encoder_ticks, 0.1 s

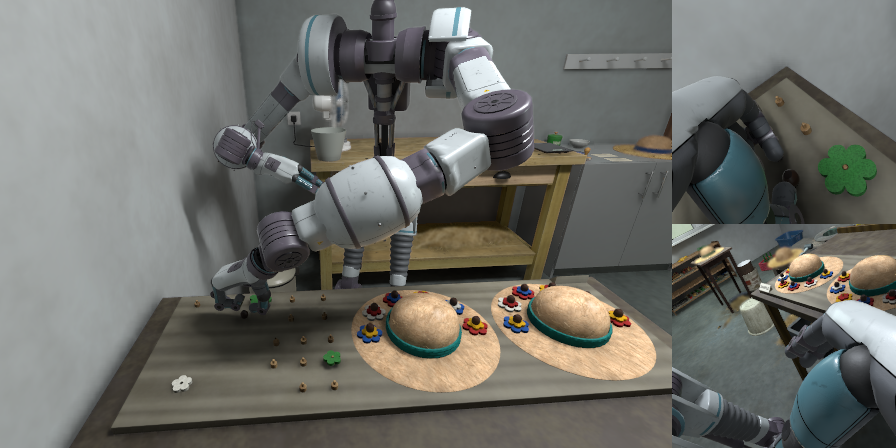R joints -9 48 3 136 103 -85 -5, 222 -175 202, -69 37 -62, 51 86 -4, 119, tips 21 -14 152, 30 130 154, 6 130 155. L joints 86 16 -106 75 111 -35 -37, 655 -160 38, -13 -6 -99, -16 99 -4, 13, tips 24 -34 133, 26 -81 135, 9 -55 93. Torso joints 550. Base. Camera 1189 247 541, -86 -30 -41, -32 95 -1
1942,2598,2080,3591,3222,1086,1997,119,21,-14,152,30,130,154,6,130,155,3024,2235,844,2902,3316,1652,1630,13,24,-34,133,26,-81,135,9,-55,93,550,0,0,2048

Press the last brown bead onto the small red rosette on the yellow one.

1943,2598,2080,3591,3222,1086,1997,119,21,-14,152,30,130,154,6,130,155,3017,2229,844,2896,3312,1656,1630,13,25,-34,133,26,-82,136,9,-55,93,550,0,0,2048
